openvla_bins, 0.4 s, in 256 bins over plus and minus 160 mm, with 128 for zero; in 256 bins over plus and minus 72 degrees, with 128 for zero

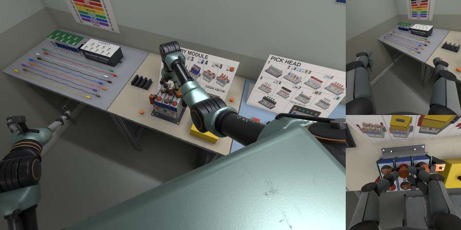R -13 -137 825, 0 52 86, 91 35 -21, 17, tips 0 -18 145, 12 16 147, -12 15 147. L -446 8 522, -40 -53 75, 91 -15 38, 126, tips 0 75 145, 12 -74 147, -12 -74 147. Base. Camera 800, 0 -51 -86

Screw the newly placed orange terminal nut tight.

128 128 126 128 83 53 51 128 127 128 128 130 128 128 131 128 128 128 128 128 128 128 255 128 128 128 128 128 128 128 128 128 128 128 128
